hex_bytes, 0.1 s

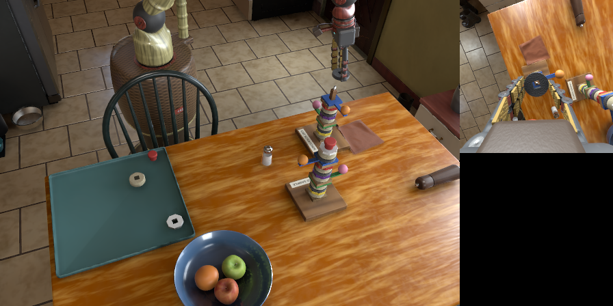R 384 791 1127, 17 98 2, 8 1 -100, 57. Base. Camera 1130, 1 73 68, 100 -1 0

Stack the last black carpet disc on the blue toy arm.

7EE806824800800800A3F800800800
